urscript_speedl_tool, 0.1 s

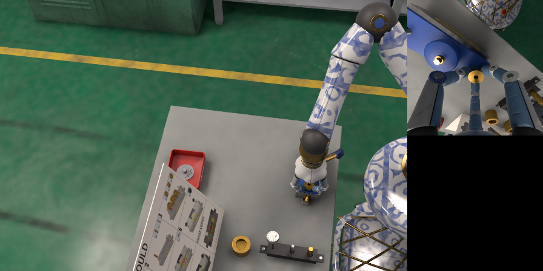R 180 1487 725, 0 100 0, -12 0 -99, 23, tips 0 -19 146, 19 10 147, -15 9 146. Base. Camera 1558, -7 85 52, 100 9 0

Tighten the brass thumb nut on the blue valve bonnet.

speedl(in_tool([0.002, -0.003, -0.003, -0.02, 0.01, 2.01]), a=5)
rq_move(240)
set_thumb([0.000, 0.000, 0.000])
set_index([0.000, 0.000, 0.000])
set_middle([0.000, 0.000, 0.000])
set_base([0.000, 0.000, 0.00])
